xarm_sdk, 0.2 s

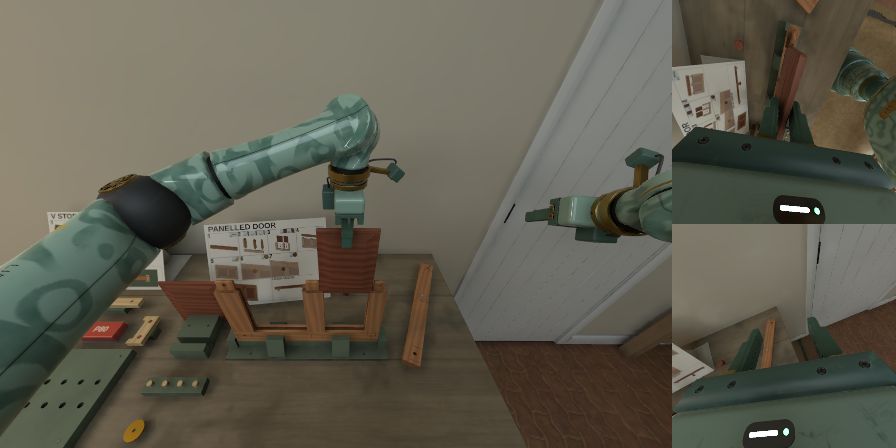R 490 -444 460, 77 -17 -62, -21 -98 0, 64. L 462 -22 432, -1 0 -100, -100 0 1, 16. Base. Head 0 36. Camera 112 0 722, 81 0 -59, 0 -100 0
right.set_servo_cartesian([490.2, -444.1, 459.5, 179.9, -51.7, -12.1])
right.set_gripper_position(492)
left.set_servo_cartesian([461.8, -21.9, 431.9, 179.7, 0.0, -89.8])
left.set_gripper_position(121)
base.move(0.0, 0.0, 0.0)
head.move(0.0, 36.0)

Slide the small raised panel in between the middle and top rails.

right.set_servo_cartesian([490.0, -444.2, 459.6, 179.9, -51.7, -12.1])
left.set_servo_cartesian([461.7, -21.8, 414.4, 179.7, 0.0, -89.8])
left.set_gripper_position(52)
base.move(0.0, 0.2, 0.0)
